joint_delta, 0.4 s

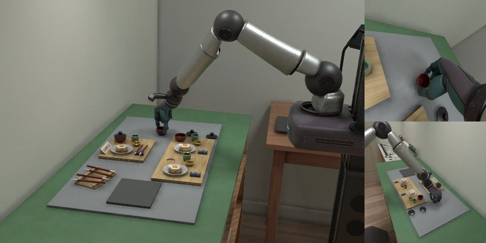R joints -7 63 -30 84 1 9 47, 649 -187 36, 0 0 -100, 67 -75 0, 25, tips 15 18 124, 15 74 126, 7 43 73, -10 40 65, -21 39 59. Torso joints 775. Base. Camera 211 1467 689, 20 -92 -34, -98 -22 3

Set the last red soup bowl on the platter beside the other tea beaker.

R471453493542494506493484t501510499i501490498m500500495r500500496l501501495
